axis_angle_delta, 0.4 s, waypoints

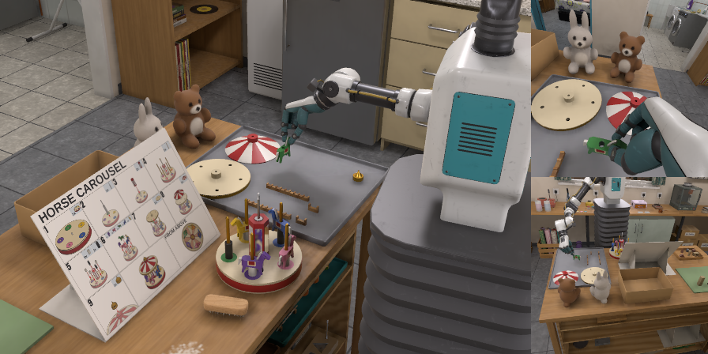R 500 -476 912, 18 41 -89, 92 -40 0, 0, tips 15 35 124, 17 55 126, 6 44 66, -10 41 58, -21 40 52. Base. Camera -52 1123 1860, 31 -79 -54, -93 -36 0

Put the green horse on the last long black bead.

position: 0.8 1.7 2.2; rotation: 0.01 -0.01 -1.00 19.2; thumb: 0.2 1.5 -0.5; index: 0.2 -1.5 -0.6; middle: 0.0 0.1 -0.3; ring: -0.1 0.1 -0.2; little: 0.0 0.0 -0.1
base: 0.0 0.0 0.0
